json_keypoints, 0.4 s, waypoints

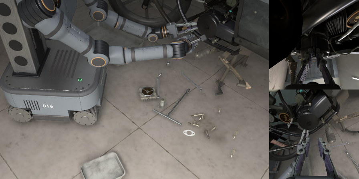R 671 67 367, 41 83 -38, 42 -55 -72, 26. L 702 276 314, 96 3 28, -28 26 93, 11. Camera 441 -1080 1190, -3 70 -72, 100 5 1
{"right": {"points": [621.1, -32.6, 412.8, 661.0, 79.1, 383.4, 680.4, 54.0, 350.2]}, "left": {"points": [587.0, 272.1, 280.9, 698.0, 279.7, 328.4, 706.4, 271.8, 300.0]}}

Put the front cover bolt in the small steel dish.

{"right": {"points": [620.8, -32.6, 412.6, 660.8, 79.1, 383.3, 680.2, 54.0, 350.1]}, "left": {"points": [544.3, 226.9, 281.5, 655.7, 233.6, 327.7, 663.5, 226.4, 301.4]}}
